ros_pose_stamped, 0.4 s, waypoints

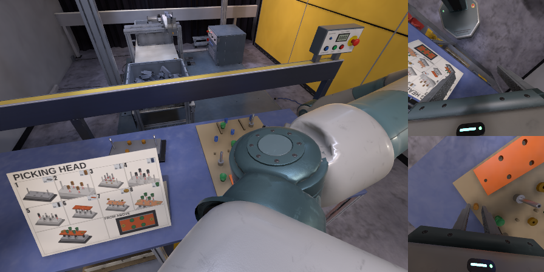R 2 -729 50, 0 0 -100, 100 0 0, 35. L 498 154 367, 0 0 -100, 0 100 0, 128. Base. Head -62 45. Camera 90 -75 719, 33 -63 -70, -89 -46 0
right_pose: {position: {x: 0.0025, y: -0.7286, z: 0.0505}, orientation: {x: -0.708, y: -0.706, z: 0.000, w: 0.003}}
right_gripper: {position: 0.0346}
left_pose: {position: {x: 0.4982, y: 0.1538, z: 0.3668}, orientation: {x: 0.000, y: -1.000, z: -0.001, w: 0.001}}
left_gripper: {position: 0.1280}
base: {forward: 0.0000, left: 0.0000, turn_left: 0.000}
head: {pan: -1.089, tilt: 0.778}

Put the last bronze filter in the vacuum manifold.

right_pose: {position: {x: 0.0026, y: -0.7282, z: 0.0353}, orientation: {x: -0.708, y: -0.706, z: 0.001, w: 0.002}}
left_pose: {position: {x: 0.4981, y: 0.1547, z: 0.3666}, orientation: {x: 0.000, y: -1.000, z: 0.000, w: 0.000}}
